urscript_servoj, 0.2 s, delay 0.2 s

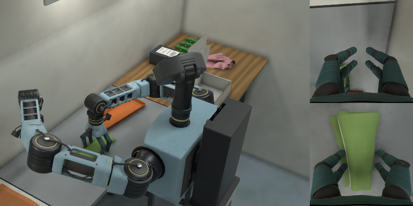R joints 75 27 -81 102 -103 95 76, 434 -52 15, 0 0 -100, -100 4 0, 71, tips 19 -43 131, 19 43 131, -19 43 131, -19 -44 131. L joints 103 29 -102 73 -78 87 40, 564 156 102, 0 0 -100, 100 -5 0, 20, tips 19 18 131, 19 -18 131, -19 -18 131, -19 18 131. Torso joints 573. Base. Camera -365 991 1162, 38 -73 -57, -86 -50 7
servoj([1.3093, 0.4710, -1.4185, 1.7835, -1.7940, 1.6500, 1.3272]) # right
rq_move(94) # right
set_thumb([0.019, -0.043, 0.131]) # right
set_index([0.019, 0.043, 0.131]) # right
set_middle([-0.019, 0.043, 0.131]) # right
set_ring([-0.019, -0.044, 0.131]) # right
servoj([1.7918, 0.4975, -1.7841, 1.2707, -1.3547, 1.5247, 0.6963]) # left
rq_move(210) # left
set_thumb([0.019, 0.018, 0.131]) # left
set_index([0.019, -0.018, 0.131]) # left
set_middle([-0.019, -0.018, 0.131]) # left
set_ring([-0.019, 0.018, 0.131]) # left
set_torso([0.573])
set_base([0.000, 0.000, 0.0000])

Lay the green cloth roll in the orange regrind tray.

rq_move(122) # right
set_thumb([0.019, -0.036, 0.131]) # right
set_index([0.019, 0.037, 0.131]) # right
set_middle([-0.019, 0.036, 0.131]) # right
set_ring([-0.019, -0.037, 0.131]) # right
rq_move(211) # left
set_ring([-0.019, 0.017, 0.131]) # left
